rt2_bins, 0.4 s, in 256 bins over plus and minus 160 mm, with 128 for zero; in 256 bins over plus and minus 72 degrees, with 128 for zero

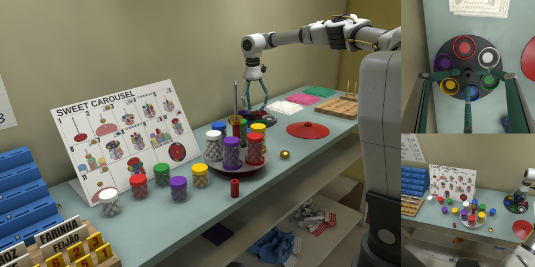R 720 -377 49, 0 0 -100, -89 46 0, 48, tips 0 -30 200, 27 16 199, -26 15 200. Base. Camera -123 618 527, 71 -58 -41, -65 -76 -6

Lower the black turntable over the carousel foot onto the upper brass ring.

0 128 128 115 128 128 128 210 128 134 128 124 126 128 133 125 128 128 128 128
